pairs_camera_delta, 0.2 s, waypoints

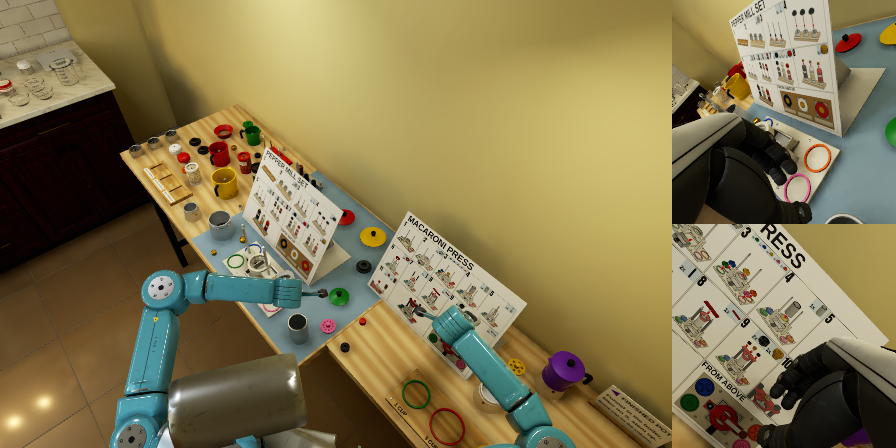R 324 290 1108, 0 67 74, 76 -48 43, 27, tips 15 26 125, 24 68 126, 6 68 126. L -128 211 1207, 3 65 76, 34 71 -62, 29, tips 15 -25 125, 23 -69 125, 6 -68 125. Base. Camera 1199, 0 -67 -75

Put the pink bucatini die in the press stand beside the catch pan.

R: position x=+0 y=+0 z=+0 grip=+1 thumb thumb_x=+0 thumb_y=+0 thumb_z=+0 index index_x=+0 index_y=+0 index_z=+0 middle middle_x=+0 middle_y=+0 middle_z=+0 | L: position x=+49 y=+18 z=+9 rotation rx=-0.5 ry=+2.8 rz=+3.9 grip=+1 thumb thumb_x=+0 thumb_y=+0 thumb_z=+0 index index_x=+0 index_y=+0 index_z=+0 middle middle_x=+0 middle_y=-1 middle_z=+0 | base forward=+0 left=+0 turn_left=+0.0
